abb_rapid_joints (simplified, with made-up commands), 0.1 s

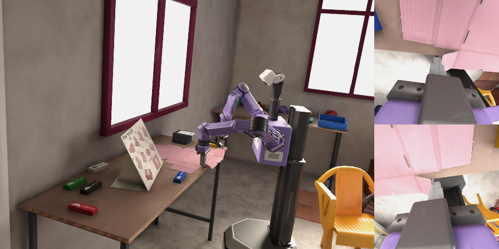R joints 145 33 46 134 -42 -60 109, 344 -91 45, 3 11 -99, -32 -94 -11, 0. L joints 141 52 35 111 -36 -81 43, 462 255 46, -3 -11 -99, -32 -94 11, 0. Torso joints 562. Base. Camera 489 2154 731, 4 -97 -23, -99 -7 9
T_ROB_R: MoveAbsJ [145.4,33.1,46.3,134.1,-42.0,-60.4,108.9], v10, fine, tool0;
T_ROB_R: g_MoveTo 0.0;
T_ROB_L: MoveAbsJ [140.9,52.4,35.2,111.4,-36.5,-81.4,42.9], v10, fine, tool0;
T_ROB_L: g_MoveTo 0.0;
Set_torso [562.2];
Set_base [0.0,0.0,0.0];

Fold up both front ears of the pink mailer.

T_ROB_R: MoveAbsJ [144.6,29.6,50.1,130.0,-38.2,-60.9,108.8], v200, fine, tool0;
T_ROB_L: MoveAbsJ [141.7,50.3,37.2,112.7,-33.1,-81.6,45.4], v150, fine, tool0;
